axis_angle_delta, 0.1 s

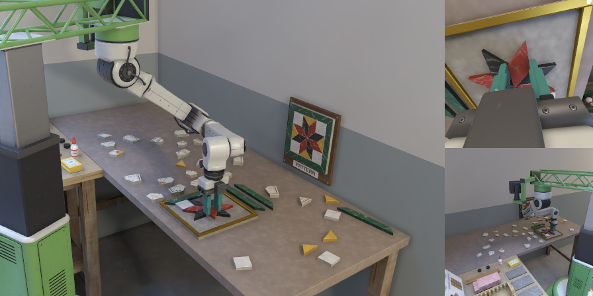R 363 -361 47, 0 0 -100, -91 40 0, 33. Base. Camera -898 -1069 897, 81 44 -40, 49 -87 5

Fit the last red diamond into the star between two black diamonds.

position: 0.1 0.0 -0.2; gripper: 0.0
base: 0.0 0.0 0.0
